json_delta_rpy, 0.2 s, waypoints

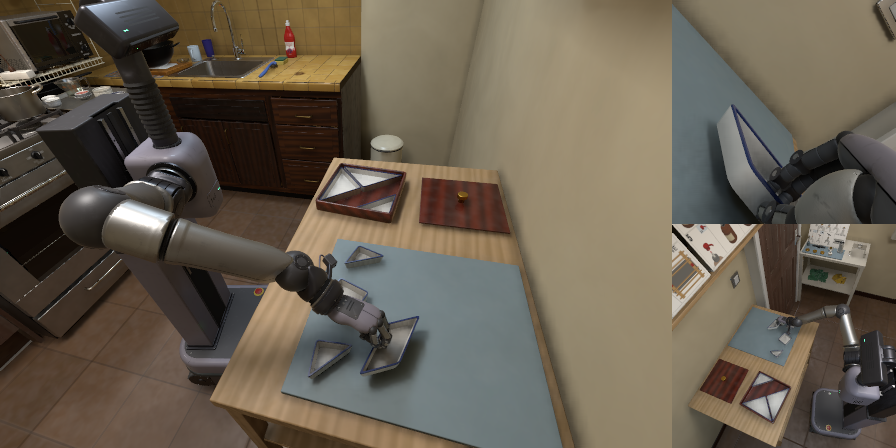R 568 -429 52, 32 -16 -93, 84 -40 36, 0, tips 13 33 104, 20 46 105, 5 45 105, -9 35 48. Base. Camera 527 -706 577, -6 75 -66, 100 3 -5

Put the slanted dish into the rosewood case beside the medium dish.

{"arm": {"position": {"x": 4.0, "y": 47.6, "z": 28.3}, "rotation": {"roll": 0.1, "pitch": -0.3, "yaw": 0.5}, "thumb": {"thumb_x": 1.0, "thumb_y": 11.1, "thumb_z": -4.0}, "index": {"index_x": -1.2, "index_y": -4.5, "index_z": -1.9}, "middle": {"middle_x": -0.3, "middle_y": -5.7, "middle_z": -2.8}, "ring": {"ring_x": 0.0, "ring_y": 0.4, "ring_z": -0.9}}}
